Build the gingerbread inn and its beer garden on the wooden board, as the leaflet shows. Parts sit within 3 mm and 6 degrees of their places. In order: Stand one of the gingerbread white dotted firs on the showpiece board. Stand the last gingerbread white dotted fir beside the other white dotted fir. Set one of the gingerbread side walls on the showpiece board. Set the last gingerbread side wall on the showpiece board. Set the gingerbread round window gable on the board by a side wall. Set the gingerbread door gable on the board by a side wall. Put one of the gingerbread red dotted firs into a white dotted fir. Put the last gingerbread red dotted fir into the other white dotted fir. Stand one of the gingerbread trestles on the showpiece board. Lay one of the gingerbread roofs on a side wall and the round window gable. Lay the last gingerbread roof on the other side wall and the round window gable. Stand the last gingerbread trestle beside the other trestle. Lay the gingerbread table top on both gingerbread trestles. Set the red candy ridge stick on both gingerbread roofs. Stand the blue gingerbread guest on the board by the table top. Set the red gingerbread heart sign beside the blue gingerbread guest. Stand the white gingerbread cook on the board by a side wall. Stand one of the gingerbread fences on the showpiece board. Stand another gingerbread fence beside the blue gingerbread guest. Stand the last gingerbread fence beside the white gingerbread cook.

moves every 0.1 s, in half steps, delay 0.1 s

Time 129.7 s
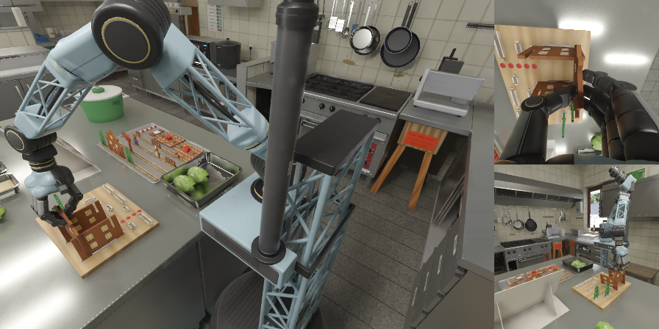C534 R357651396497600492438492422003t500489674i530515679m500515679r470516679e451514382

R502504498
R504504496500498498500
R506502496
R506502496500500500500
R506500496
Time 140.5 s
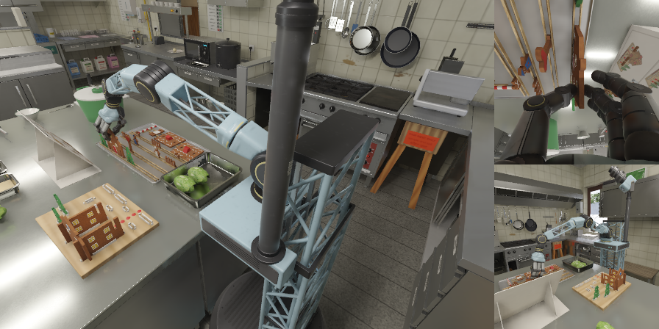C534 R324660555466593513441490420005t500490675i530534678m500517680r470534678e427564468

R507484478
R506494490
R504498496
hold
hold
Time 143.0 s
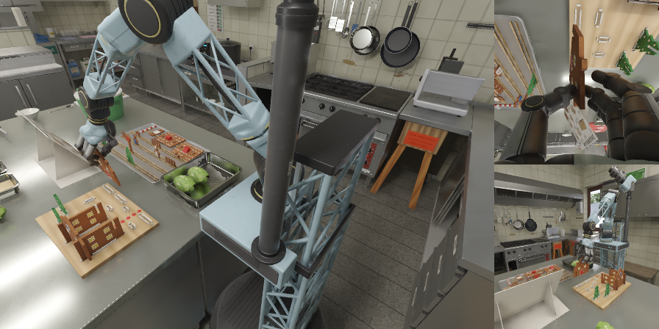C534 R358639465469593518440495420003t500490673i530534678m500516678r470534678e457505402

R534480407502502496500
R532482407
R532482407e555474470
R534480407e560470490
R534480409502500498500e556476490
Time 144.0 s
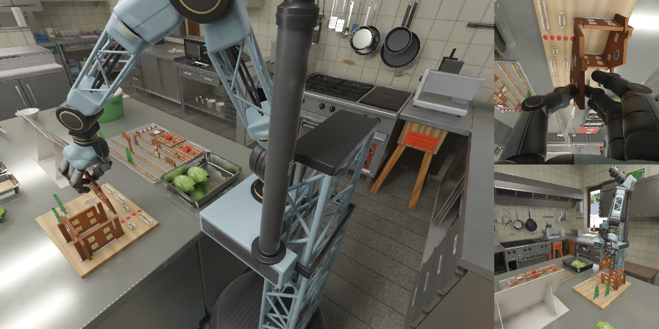C534 R375631418471594520439498421003t500490673i530534678m500516678r470534678e484494383

R500514496
hold
hold
hold
hold
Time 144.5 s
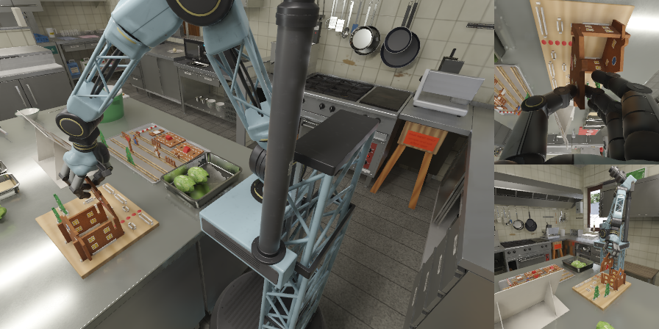C534 R376634416471594520439498421003t500490673i530534678m500516678r470534678e483495382

hold
hold
R500500500498500500500
R500500502496498502500
R502500504494496504500
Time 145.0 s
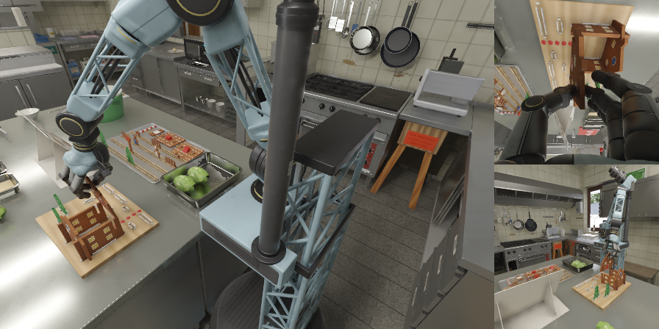C534 R376634415471594519439498421003t500490673i530534678m500516678r470534678e483495382

R504500502492496506500
R502502502492496506500
R500502502492494506500
R502502502492496504500
R502500502494496504500
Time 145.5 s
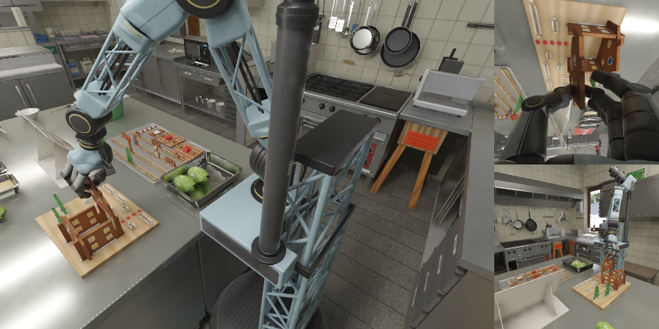C534 R376635416466593512443490419003t500490673i530534678m500516678r470534678e484493390

R502500502494496504500
hold
R500498502498498502500
hold
hold
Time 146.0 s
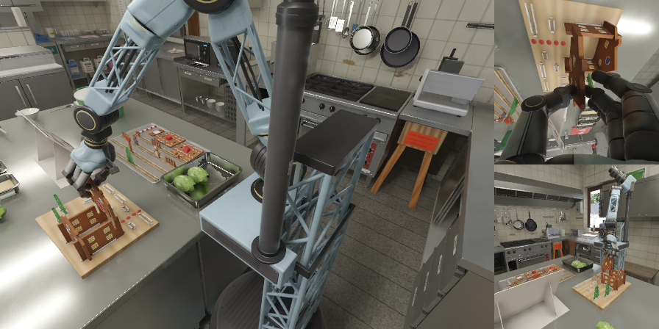C534 R376635416463593508445485418003t500490673i530534678m500516678r470534678e485492394

hold
hold
hold
hold
R502506502496502500500
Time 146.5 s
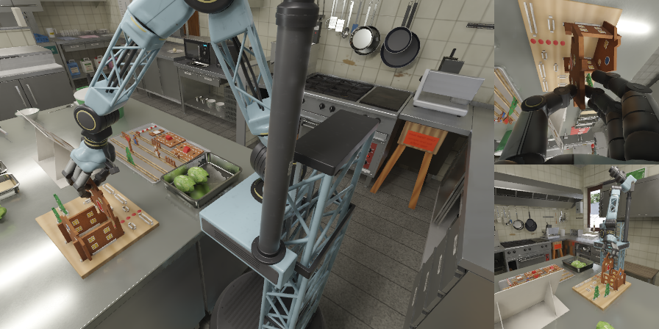C534 R376635416463593507446485418003t500490673i530534678m500516678r470534678e485491395

R502510502494502502500
R502514502
R502514500
hold
R500502500
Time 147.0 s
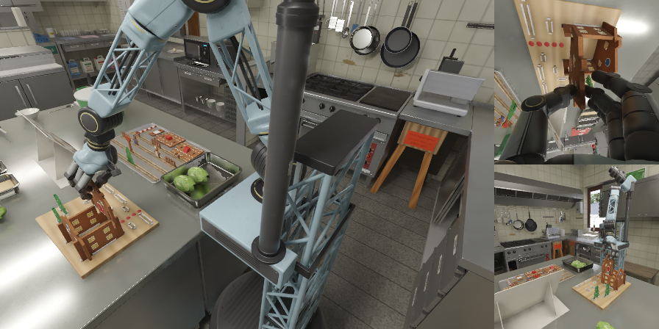C534 R376638416462592505445482418003t500490673i530534678m500516678r470534678e483492397

hold
hold
hold
hold
hold
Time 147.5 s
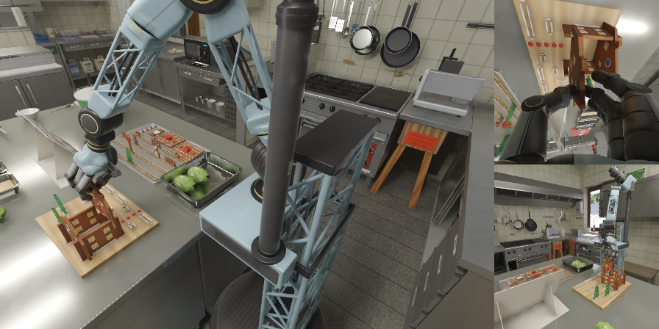C534 R376638416462592505445482418003t500490673i530534678m500516678r470534678e483492397

R500508500
R500518500
R500530500
R500536500
R500536500
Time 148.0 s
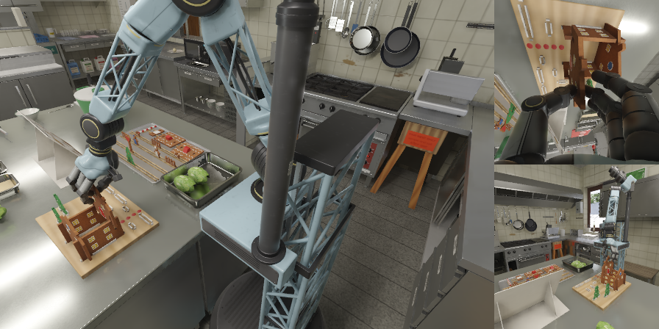C534 R376643416462592505445482418003t500490673i530534678m500516678r470534678e480493397

R500528500
R502522500
R502516500
hold
hold
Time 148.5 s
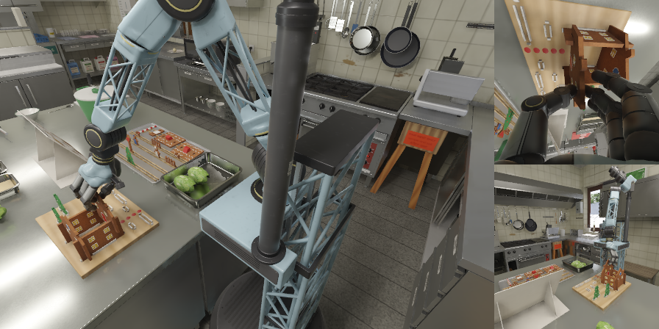C534 R376650416462592505445482418003t500490673i530534678m500516678r470534678e474496398

hold
hold
R500500500498500498500
hold
R500500502500500500500
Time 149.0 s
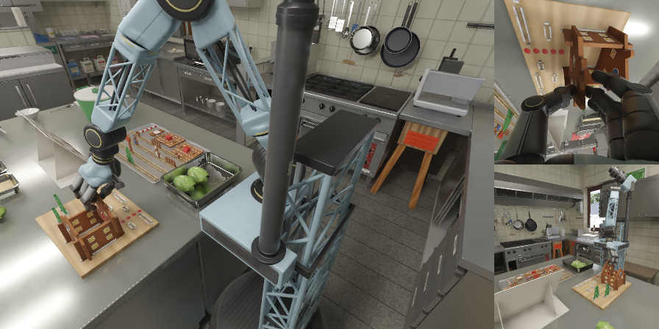C534 R376650416463593505445482419003t500490673i530534678m500516678r470534678e474496399

hold
R502498500
hold
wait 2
R502506500
R502514502498500500500
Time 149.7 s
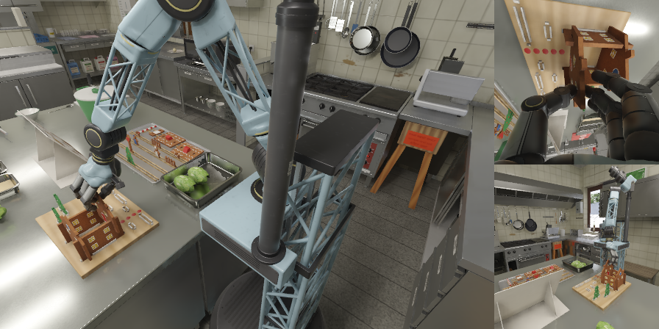C534 R376650416463593505445482419003t500490673i530534678m500516678r470534678e474496399

R500524502
R500532500
R502530498
R502524500
R502518500
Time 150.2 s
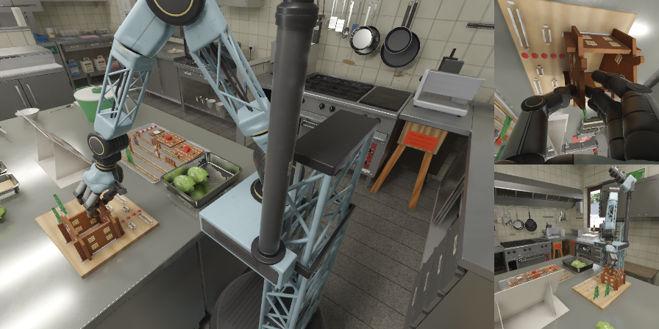C534 R376657416463593504445481419003t500490673i530534678m500516678r470534678e469498402

R500512502
R500506500
hold
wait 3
Rt500487504i500510501m500504499r500510501
Rt500484505m500508502
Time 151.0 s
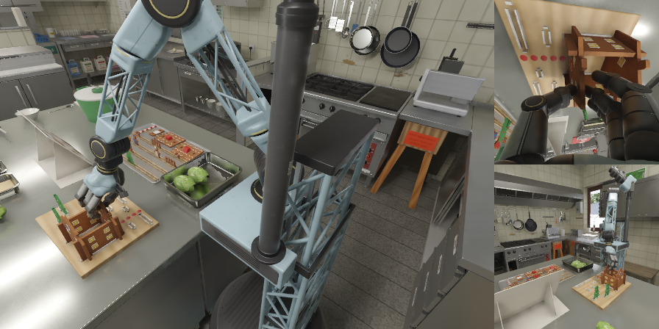C534 R377660416463593504445481419003t500490673i530534678m500516678r470534678e466499403

Rt500484505i500510501m500510503r500510501
Rt500495502i500510501m500510503r500510501
R500500500t500504499i500510500m500507501r500510500
Rt500507498i500509500m500505500r500509500
Rt500506498i500508499m500505499r500508499
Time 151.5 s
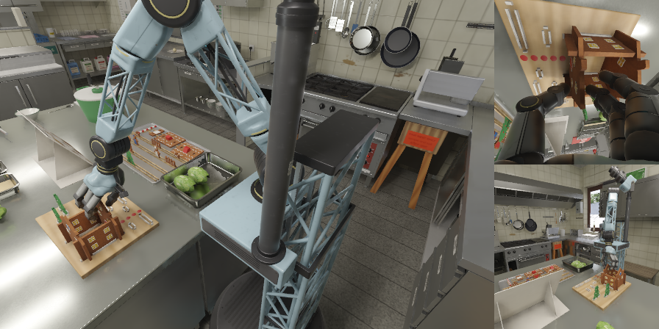C534 R377660416463593504445481419028t500477678i530549679m500528681r470549679e466499403

Rt500504499i500508499m500505500r500508499
Rm500506500r500507499
Rm500507500
Ri500502500m500506500
Rm500506500
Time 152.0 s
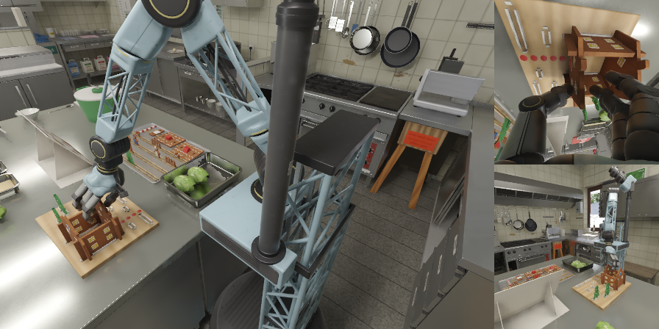C534 R377660416463593504445481419029t500483676i530559678m500536681r470560678e466499403

R500498500m500507500
R502484502m500506500
R504466504m500506499e527486481
R506440506m500506499e547476476
R507422514500502498500m500506499
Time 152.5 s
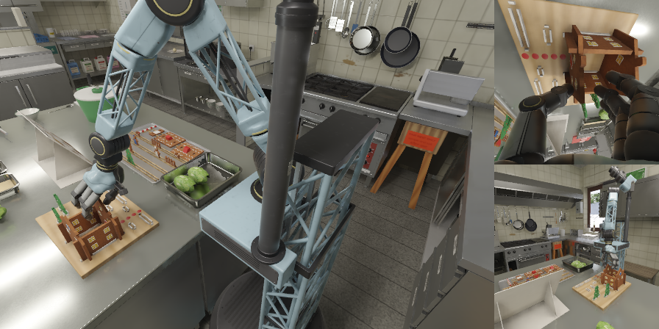C534 R377656417462593504445481419038t500483676i530560678m500545681r470560678e469498402

R499432538498510498500m500507499
R490456560496520496500m500507499
R481486583494530494500m500507499
R480504593494534494500m500507499
R480514597494536496500m500506499
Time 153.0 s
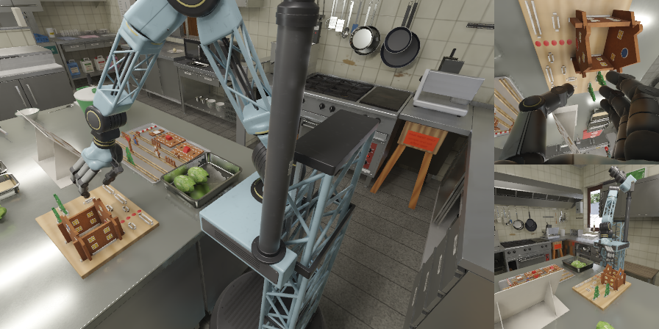C534 R376642429466594506434480428048t500483676i530560678m500554679r470560678e477494401

R482514597492538496500
R482516597492538494500e446530512
R482514597494536494500e444532510
R482516593494536496500e447534514
R484514593492536496500e447536518
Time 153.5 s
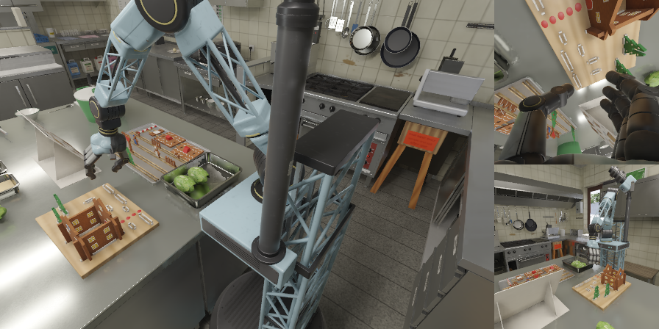C534 R370646455473596510412480456053t500483676i530560678m500560678r470560678e462502405

R484514593492536496500e445538520
R482514591494536496500e445540524
R483514589494536496500e447544526
R483514589494536496500
R483514587494536496500
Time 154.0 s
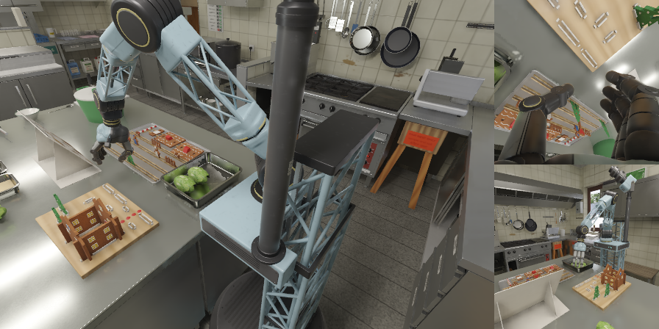C534 R365650480481598511402482491054t500483676i530560678m500560678r470560678e447513411

R483514587492536496500
R483514587492536496500
R483514587494536496500
R481514583494536496500
R481512581494536496500e456564546
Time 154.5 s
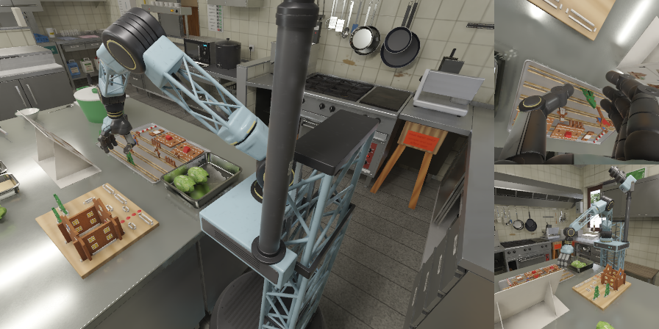C534 R361654504489599509404487526054t500483676i530560678m500560678r470560678e433527422

R481512581494536496500e460566550
R481514577494534496500e468566555
R485518567494528498500e476558553
R488520553496522500500
R491520532498516500500
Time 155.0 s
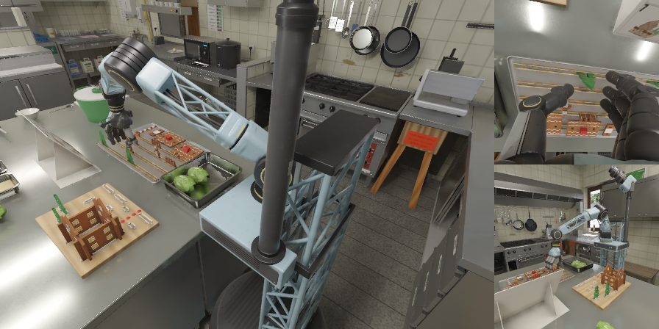C534 R356658525496600505417494556054t500483676i530560678m500560678r470560678e423545436

R497520516498508500500
R498512506
hold
hold
hold
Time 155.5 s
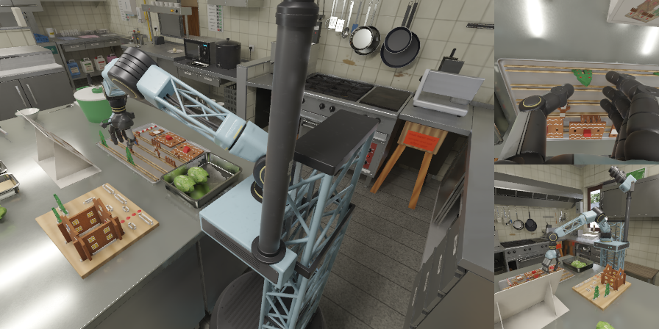C534 R354662530497600503422496562054t500483676i530560678m500560678r470560678e421551441

hold
R498512502500502500500
R494528504
R496548502
R500558500
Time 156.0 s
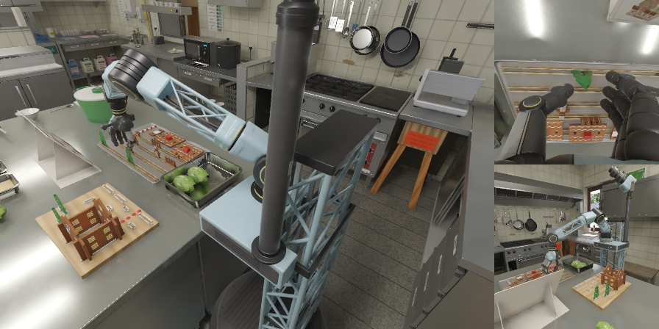C534 R354666530497600503422495563054t500483676i530560678m500560678r470560678e421553442

R500558500e488530500
R498552500
R500538498
R502522500
R502510500
